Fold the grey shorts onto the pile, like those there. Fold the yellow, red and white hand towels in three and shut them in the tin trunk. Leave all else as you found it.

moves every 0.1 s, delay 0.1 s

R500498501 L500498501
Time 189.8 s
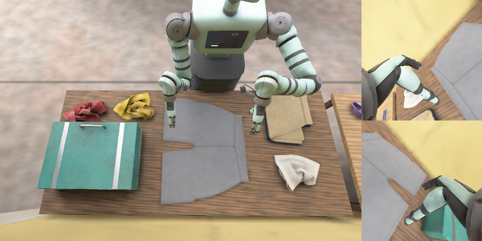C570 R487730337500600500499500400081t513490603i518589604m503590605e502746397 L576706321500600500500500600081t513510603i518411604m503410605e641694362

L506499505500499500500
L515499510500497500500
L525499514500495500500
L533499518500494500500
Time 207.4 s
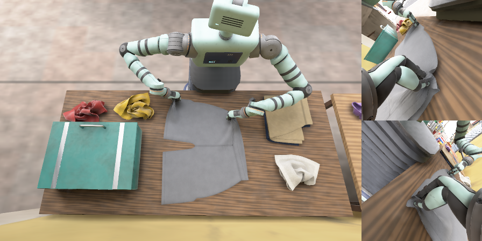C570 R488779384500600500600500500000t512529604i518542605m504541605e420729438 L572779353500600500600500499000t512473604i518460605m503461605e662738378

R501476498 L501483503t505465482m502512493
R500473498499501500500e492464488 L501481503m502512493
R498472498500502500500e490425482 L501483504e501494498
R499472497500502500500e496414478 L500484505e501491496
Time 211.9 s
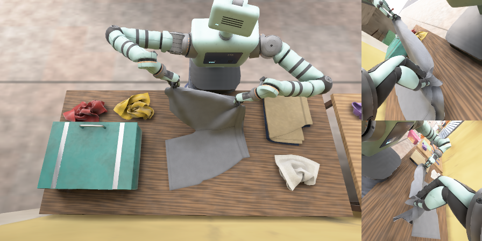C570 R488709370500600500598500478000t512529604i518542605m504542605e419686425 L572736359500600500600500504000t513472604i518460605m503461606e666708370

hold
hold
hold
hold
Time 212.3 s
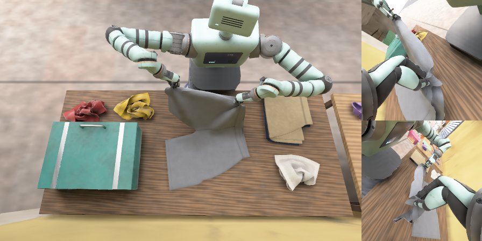C570 R488709370500600500598500478000t512529604i518542605m504542605e419686425 L572736359500600500600500504000t513472604i518460605m503461606e666708370

hold
hold
hold
hold
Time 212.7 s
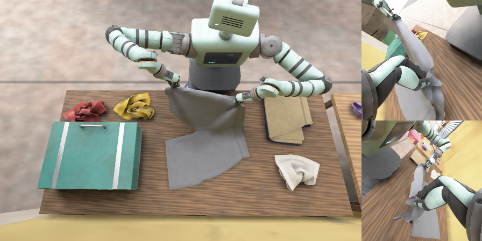C570 R488709370500600500598500478000t512529604i518542605m504542605e419686425 L572736359500600500600500504000t513472604i518460605m503461606e666708370

R500498501e499506494
Re498511491
Re498510492
Re498510492
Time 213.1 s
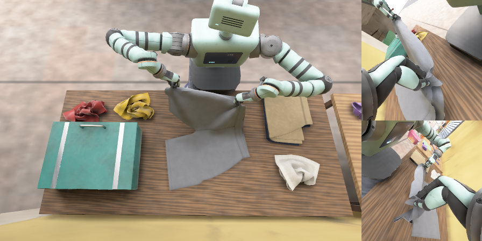C570 R488709370500600500598500478000t512529604i518542605m504542605e418690423 L572736359500600500600500504000t513472604i518460605m503461606e666708370

Re498513490
Re498515488
Re499516486
Re499518485
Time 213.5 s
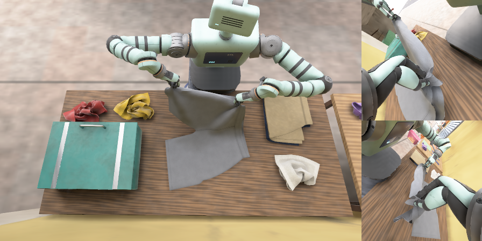C570 R488709370500600500598500478000t512529604i518542605m504542605e417697417 L572736359500600500600500504000t513472604i518460605m503461606e666708370

Re500522481
Re502524479
R500499497499500500500e504517481 L501499499
R501498490e503504487 L501498496
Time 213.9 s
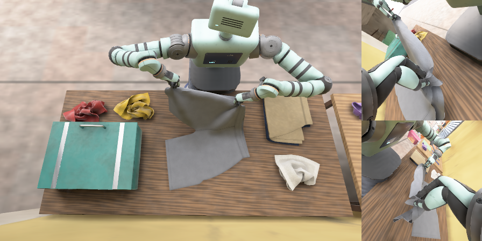C570 R488709369500600499598500478000t512529604i518542605m504542605e418706409 L572736358500600500600500504000t513472604i518460605m503461606e666708370

R502499483498500500500 L501500494501500500500
R502499477497501500500 L501501490501499500500
R501499474497501500500 L501501488501499501500
R501499473496501500500 L501502488502499501500
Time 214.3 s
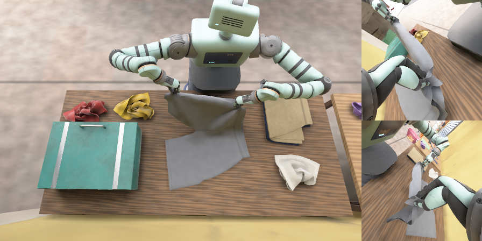C570 R488709360500600497598499478000t512529604i518542605m504542605e419703404 L572737354500600502600500504000t513472604i518460605m503461606e665709369

R502500474496501500500 L501502489502499500500
R503501475497501500500 L501501489501499499500
R502501475496501500500 L501501488501499500500
R502501475496501500500 L501502488501499500500
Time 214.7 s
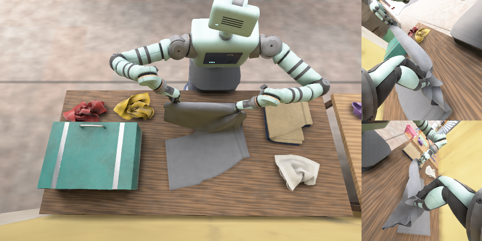C570 R489710347500600492597498477000t512529604i518542605m504542605e421703397 L573739348500600505600500506000t513472604i518460605m503461606e663711368

R502501475497501500500 L502503488501499500500
R502501475496501500500e509511480 L502503488501499500500
R503502476496501500500e510512480 L501503489501499500500
R503502477497501500500e510511481 L501503489501499500500
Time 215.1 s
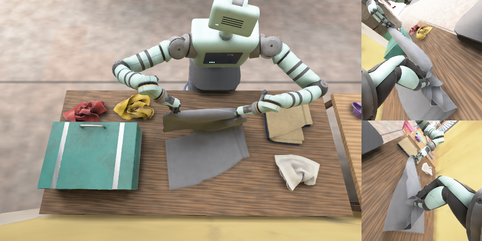C570 R490711337500599489597497476000t512529604i518542605m504542605e424706391 L573740343500600507600500507000t513472604i518460605m503461606e662712367

R502503477497500500500 L501503488502499500500
R503504477496499501500 L502503487
R503505477496499501500 L502503487502500500500
R503507477497499500500 L502504488502500500500
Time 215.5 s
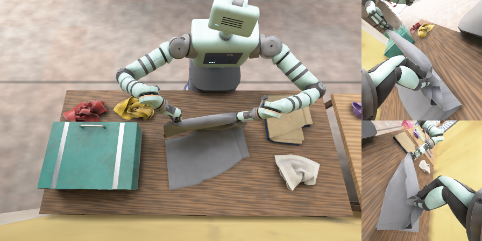C570 R491714325500599484597497477000t512529604i518542605m504542605e429711381 L573743336500599511600499508000t513472604i518460605m503461606e660714365

R503509477497499500500 L502505488502500500500
R503510478497499501500 L502505487502500500500
R503512478497499501500 L502505487502500500500
R503513478496498500500 L502506488502500500500
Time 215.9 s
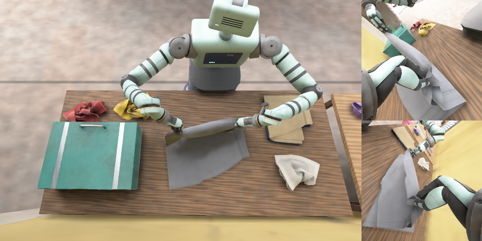C570 R492720314500598481598496479000t512529604i518542605m504542605e434715375 L574745330500599514600499508000t513472604i518460605m503461606e657715363

R503513479496498500500 L502506487502500500500
R503514480497499501500 L503506487502500500500
R503515479497499501500 L503507488502500500500
R503515480497499500500e517515488 L502507488502500500500
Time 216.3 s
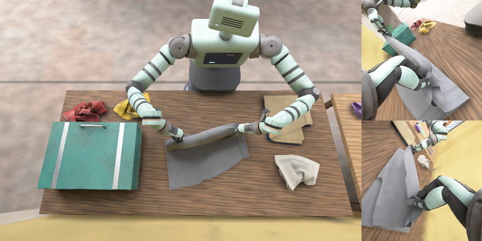C570 R493727304500597477598496482000t512529604i518542605m504542605e440721371 L575749324500598518600499507000t513472604i518460605m503461606e654717361

R503514480497499500500 L502507488502500500500
R503514481496498501500 L502507489502500500500
R503514481496498501500 L502506489502499500500
R503515482496499501500 L501507489502500500500
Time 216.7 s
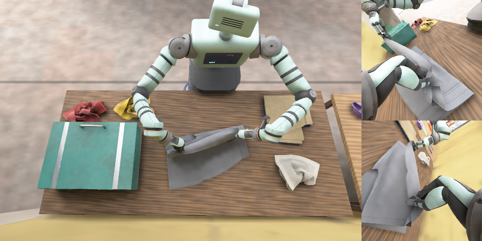C570 R494734294500596473599496485000t512529604i518542605m504542605e446726367 L575753319499598522600499508000t513472604i518460605m503461606e651719359

R503515482497499501500 L502508489502500500500
R503516482497499501500 L502508489
R503516482496499501500 L502508489501500499500
R503517483496498501500 L501509490502500499500
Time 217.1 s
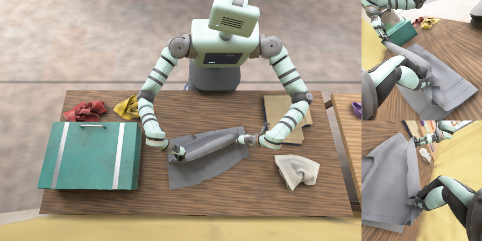C570 R495742285500595468599496487000t512529604i518542605m504542605e452729363 L576757313500597525600498507000t513472604i518460605m503461606e646721357

R502517483496498501500 L501509490502500500500
R502517483 L502509490502500500500
R503517485497499500500 L502509490502500500500
R502517486496499501500 L502509491502500500500
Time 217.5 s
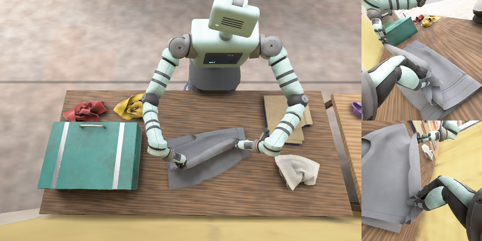C570 R496751277500594465599496490000t512529604i518542605m504542605e459731360 L576762308500596529600498507000t513472604i518460605m503461606e641723355

R501514489497499501500 L501507493t504465482
R502510492498499500500 L501505495
R501505496 L501502498500500500500
R500500499499500501500
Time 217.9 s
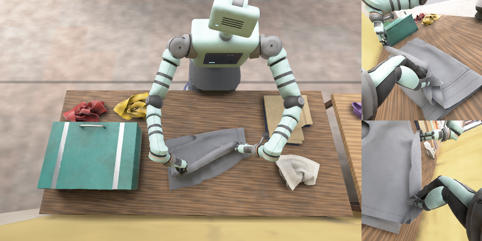C570 R497756273500592462600496492000t512529604i518542605m504542605e463732359 L577765306500595531600498507000t513472604i518460605m503461606e638724354

hold
hold
R500498502
L500499501
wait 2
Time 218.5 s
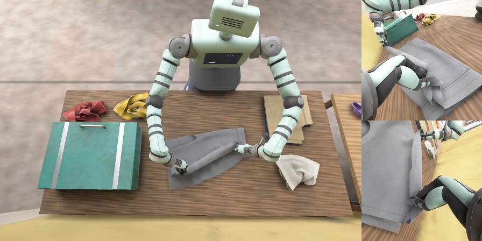C570 R497756273500592462600497492000t512529604i518542605m504542605e463732359 L577765306500595530600498507000t513472604i518460605m503461606e638724354

hold
hold
R500492506 L500494505
R499487511501501500500 L500490509499500500500
R498483516503501500500 L500487513498500500500
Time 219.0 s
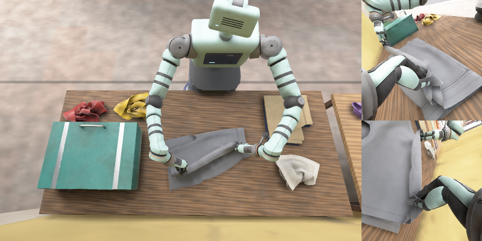C570 R496754275499593462600497491000t512529604i518542605m504542605e461732360 L576763307500595530600498507000t513472604i518460605m503461606e640723354

R498480519503500500500 L499486515498500500500
R498478520503500499500 L499485515498500500500
R497479520504500499500 L499485514498500500500
R498479520504500500500 L499486515498500500500
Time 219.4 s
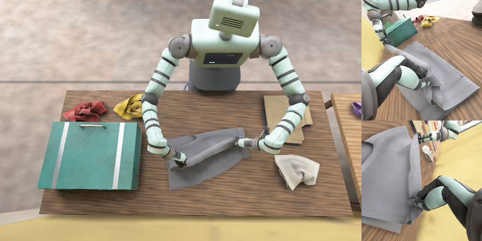C570 R495745283500594467599497490000t512529604i518542605m504542605e454730362 L576757313500596526600498508000t513472604i518460605m503461606e646721357

R498479520504500500500 L499487515498500500500
R498479520504500500500 L499486515498500500500
R498479521503501499500 L499487515498500500500
R498480521503501499500 L499487515
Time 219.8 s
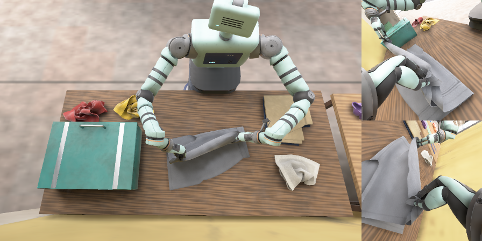C570 R494737292500596471599497489000t512529604i518542605m504542605e448727365 L575752319500597523600498508000t513472604i518460605m503461606e650719359

R497480521504500500500 L499488515499500500500
R497480521504500500500e493491503 L499488515498500500500
R498479521504500499500 L499488515497500500500
R498478521504500500500 L499488515497500500500
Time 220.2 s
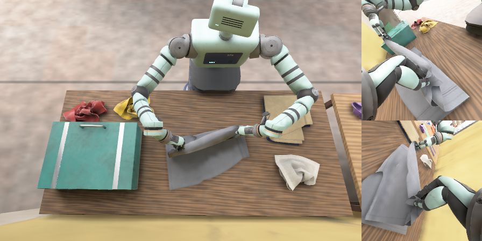C570 R493729301500597477599497488000t512529604i518542605m504542605e444722368 L575748325500598519600498508000t513472604i518460605m503461606e654716361

R498478521504500500500 L499488515498500500500
R498477522504499500500 L499488514498500500500
R497478522504499500500 L499489514498500500500
R497479522503500500500 L499490515498500500500
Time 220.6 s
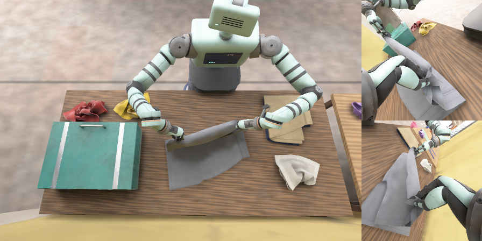C570 R492720310500598482599498489000t512529604i518542605m504542605e438715371 L574743331501599516600498508000t513472604i518460605m503461606e657714363

R498480522503500500500 L499490515498500500500
R498484523504500500500 L499491516497500500500
R497487524504500499500 L499493517497500500500
R497492525504500499500 L499495518498500500500
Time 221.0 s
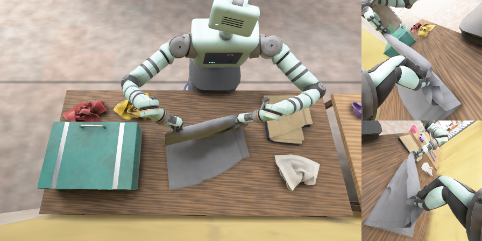C570 R491713320500599487599498488000t512529604i518542605m504542605e433710375 L574740337501599511600498509000t513472604i518460605m503461606e660712365

R497496527504500500500 L499497521498501501500
R497498530504500500500 L499498523497501500500
R497499529504500500500e489499516 L499498524497500500500
R498501518 L500499516498500500500
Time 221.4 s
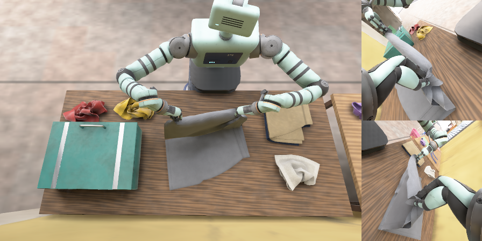C570 R490713332500600492599499488000t512529604i518542605m504542605e428708383 L573740347500600507600499508000t513472604i518460605m503461606e663711367

R500504505501499500500 L501500504
R502507491500498500500 L501503494501500500500
R503510483499499500500 L501505488502500500500
R503510481498499500500 L502505487502500500500
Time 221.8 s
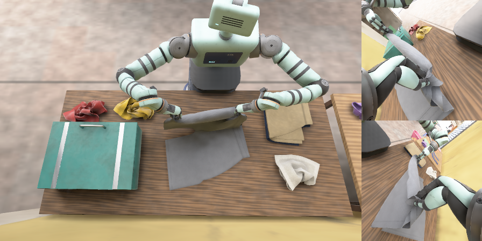C570 R490716329500600493599499490000t512529604i518542605m504542605e429710381 L573741345500600508600499508000t513472604i518460605m503461606e663712367

R502507483 L502504489
R502503491 L501501494
hold
hold
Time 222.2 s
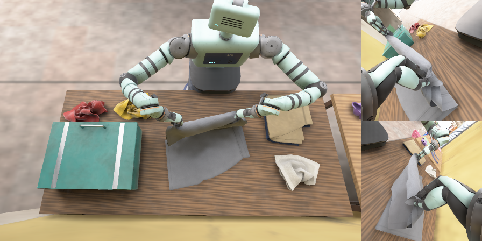C570 R491719324501600492600499491000t512529604i518542605m504542605e432712378 L573743342500600509600499508000t513472604i518460605m503461606e662713366

hold
R500498501
hold
hold
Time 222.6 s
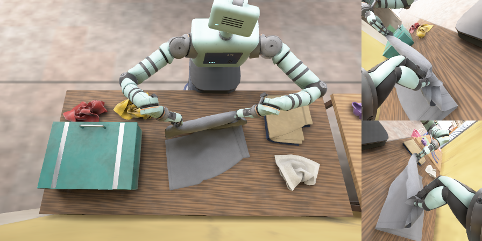C570 R491719324500600491600499490000t512529604i518542605m504542605e431712378 L573743342500600509600499508000t513472604i518460605m503461606e662713366

hold
hold
hold
hold
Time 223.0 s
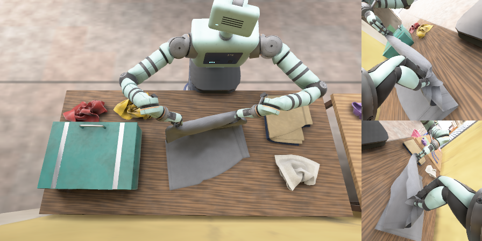C570 R491719324500600491600499490000t512529604i518542605m504542605e431712378 L573743342500600509600499508000t513472604i518460605m503461606e662713366

hold
hold
hold
hold
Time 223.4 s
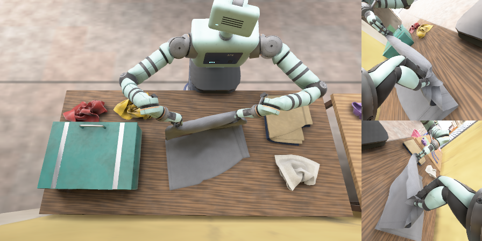C570 R491719324500600491600499490000t512529604i518542605m504542605e431712378 L573743342500600509600499508000t513472604i518460605m503461606e662713366

hold
hold
hold
hold
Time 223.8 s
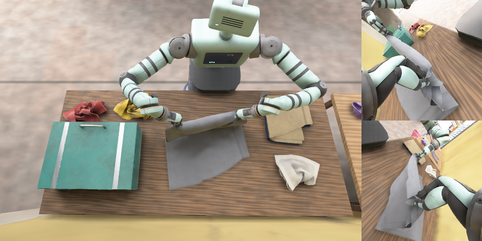C570 R491719324500600491600499490000t512529604i518542605m504542605e431712378 L573743342500600509600499508000t513472604i518460605m503461606e662713366

hold
hold
hold
hold
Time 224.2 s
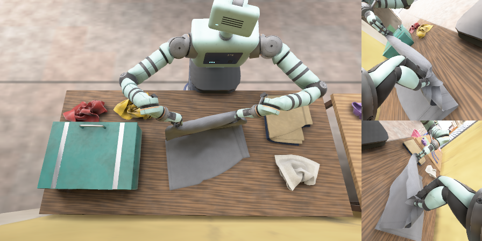C570 R491719324500600491600499490000t512529604i518542605m504542605e431712378 L573743342500600509600499508000t513472604i518460605m503461606e662713366

hold
hold
hold
hold
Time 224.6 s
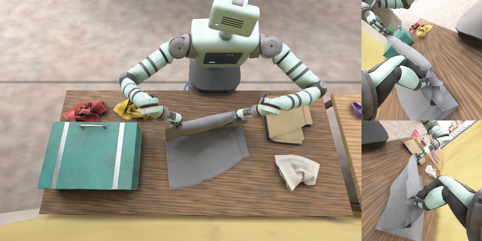C570 R491719324500600491600499490000t512529604i518542605m504542605e431712378 L573743342500600509600499508000t513472604i518460605m503461606e662713366

hold
hold
hold
hold
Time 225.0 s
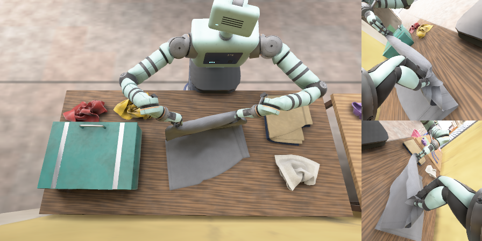C570 R491719324500600491600499490000t512529604i518542605m504542605e431712378 L573743342500600509600499508000t513472604i518460605m503461606e662713366

R501503496499500500500 L501502497501500500500
R501508490498499500500 L502507493502500500500
R502512485497499501500 L502510489502500501500
R502514483496499501500 L502511487502500501500
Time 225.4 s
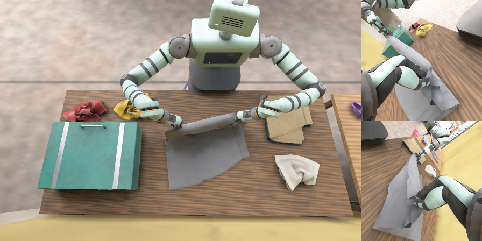C570 R491723320500599489600499491000t512529604i518542605m504542605e433715376 L574746338500599511600499508000t513472604i518460605m503461606e661715366

R503515483496499501500 L502511487503500500500
R502516482496499500500 L502510488503500500500
R502516482496499500500 L502509489502500500500
R503516483e515517491 L502510489502499500500
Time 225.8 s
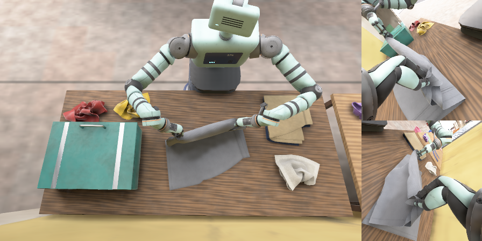C570 R492730311500599484600499493000t512529604i518542605m504542605e438721373 L574751333500599516600499508000t513472604i518460605m503461606e658718365

R503516483497500501500 L502510489503499500500e492510496
R503517483496499501500 L502509489503499500500e491510495
R502517483496499500500 L502509489502499500500
R502516483496499500500 L502508489502500499500
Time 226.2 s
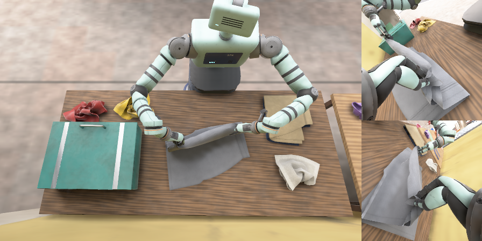C570 R493739303500598480600499495000t512529604i518542605m504542605e444728370 L575756327500598520600499509000t513472604i518460605m503461606e655722363

R502516483 L502508490502500499500
R503516483497500501500 L502509490502499500500
R503516483496500501500 L502509489503499500500
R503516483496500500500 L501508489503500500500
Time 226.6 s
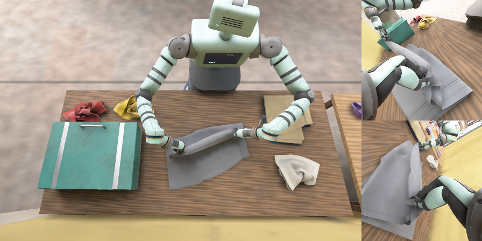C570 R494747295500597476600499496000t512529604i518542605m504542605e449732367 L576760322500597525600498510000t513472604i518459605m503461606e652724361

R502516483497500500500 L501508490502500500500
R502516483497500500500 L502508490502500500500
R503515482497500500500 L502508490502500500500
R503515482497500500500 L501508490502500500500
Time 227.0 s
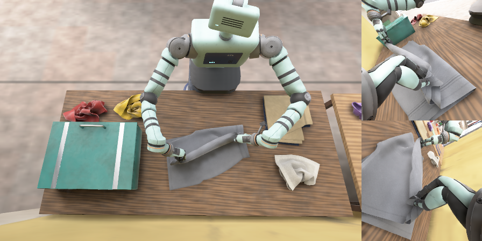C570 R495755286500596472600499496000t512529604i518542605m504542605e456735364 L576765317500596529600497509000t513472604i518459605m503461606e647726359

R502516482497500501500 L502508489503500500500
R502516482497500501500 L502508489503500500500
R503515483496500500500 L501508490502500500500
R503515483496501500500 L502509490502500500500
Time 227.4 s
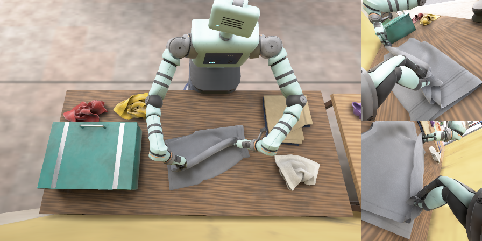C570 R496763277500595468600499497000t512529604i518542605m504542605e463735360 L577769312500594533600497509000t513472604i518459605m503461606e642727357

R502515482497501500500 L502509489503500499500
R502515482497500501500 L502508489503500499500
R502514483497500501500 L502508489503500500500
R502513485497501500500 L502508490503500500500
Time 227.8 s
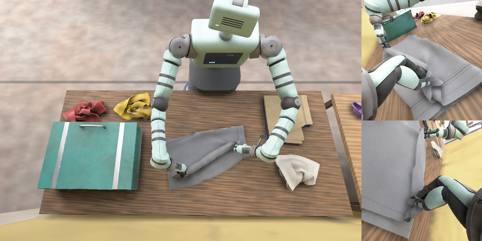C570 R497770269500594465600499497000t512529604i518542605m504542605e472731355 L577773307500592538600497509000t513472604i518459605m503461606e635728354

R502509489497501500500 L501505493
R501505493 L501503496501500499500
R501502498 L501501498
R500499502499500501500
